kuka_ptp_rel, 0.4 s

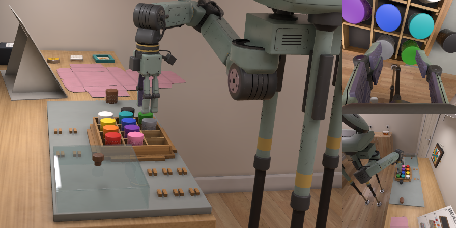R joints 87 108 -66 136 -60 92 -139, 514 -64 110, 0 0 -100, 21 -98 0, 56. Torso joints 576. Base. Camera 816 1448 576, -23 -92 -30, -97 22 6

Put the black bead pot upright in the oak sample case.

PTP_REL {A1 4.00, A2 0.63, A3 -2.00, A4 -3.56, A5 -1.31, A6 0.21, A7 21.58}
